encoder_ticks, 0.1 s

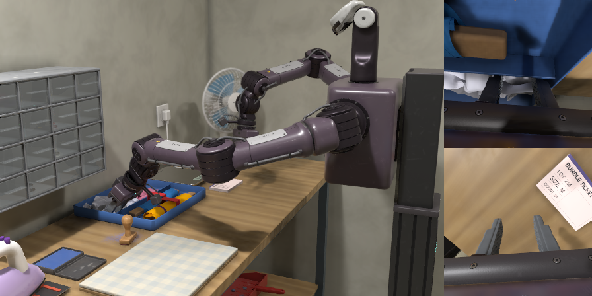R joints 119 43 -116 110 -67 21 -69, 463 -140 925, 0 18 -98, 74 -67 -12, 43. L joints 75 35 -78 64 -48 -24 101, 747 230 841, 61 -3 -79, 5 100 0, 39. Torso joints 650. Base. Camera -156 1450 1405, 39 -89 -24, -92 -40 -1
3400,2533,731,3302,1280,2290,1259,43,2898,2451,1155,2775,1497,1772,3201,39,650,0,0,2048

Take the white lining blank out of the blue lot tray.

3400,2533,731,3302,1280,2290,1259,43,2898,2451,1155,2775,1498,1772,3201,36,650,0,0,2048
